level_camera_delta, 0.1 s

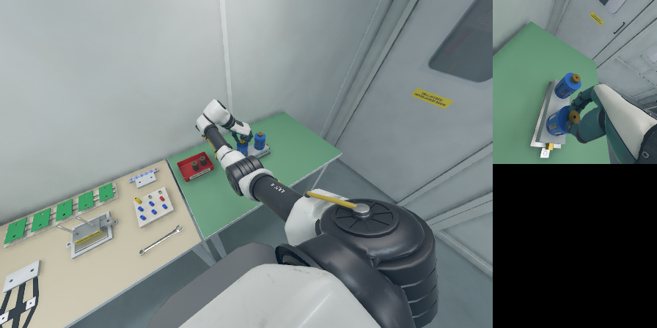R -23 555 608, 0 100 1, 96 0 28, 18, tips 16 32 123, 23 63 124, 7 65 125, -11 43 56, -22 42 51. Base. Head -34 50. Camera 701, 0 77 64, 100 0 0

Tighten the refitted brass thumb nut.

R500499498499516500486t500505498i499497499m500496499r500500500l501500500 B500500500
